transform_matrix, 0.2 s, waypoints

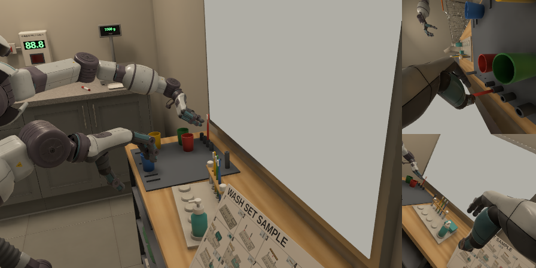R 567 -373 348, 39 25 -89, 76 46 46, 85, tips 21 5 153, 33 111 155, 9 111 154. L 871 511 144, 77 -30 -57, 37 93 1, 12, tips 21 -35 153, 23 -80 155, 9 -55 92. Base. Camera 613 -1239 762, 14 92 -36, 98 -17 -5
right matrix: -0.524 0.757 0.390 0.567 0.852 0.462 0.248 -0.373 0.008 0.462 -0.887 0.348; gripper: 0.085; thumb: 0.021 0.005 0.153; index: 0.033 0.111 0.155; middle: 0.009 0.111 0.154
left matrix: -0.525 0.371 0.766 0.871 0.215 0.928 -0.303 0.511 -0.823 0.006 -0.567 0.144; gripper: 0.012; thumb: 0.021 -0.035 0.153; index: 0.023 -0.080 0.155; middle: 0.009 -0.055 0.092
base: 0.000 0.000 0.000

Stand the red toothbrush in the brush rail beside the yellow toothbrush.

right matrix: -0.524 0.757 0.390 0.567 0.851 0.461 0.249 -0.374 0.009 0.463 -0.887 0.347; thumb: 0.022 0.005 0.153; middle: 0.009 0.112 0.154
left matrix: -0.521 0.371 0.769 0.887 0.217 0.929 -0.301 0.504 -0.825 0.010 -0.565 0.130; thumb: 0.022 -0.035 0.153; index: 0.023 -0.081 0.155
